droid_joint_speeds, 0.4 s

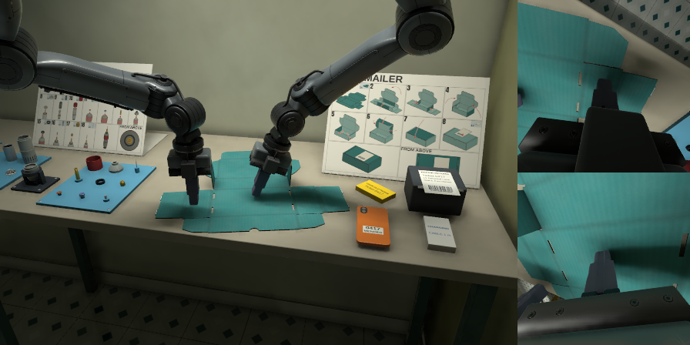R joints 15 37 -71 85 -33 -25 -78, 269 -121 24, 2 37 -93, -3 -93 -37, 0. L joints 16 20 -76 87 -49 -63 -60, 206 35 48, 0 0 -100, 3 100 0, 0. Torso joints 727. Base. Camera -628 -66 543, 89 -6 -46, -8 -100 -2

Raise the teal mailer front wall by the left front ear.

[0.01, -0.14, -0.04, -0.22, 0.06, 0.06, -0.07, 1.00, 0.01, 0.25, -0.41, 0.06, 0.55, 0.18, -0.16, 1.00, 0.000, 0.000, 0.000, 0.000]
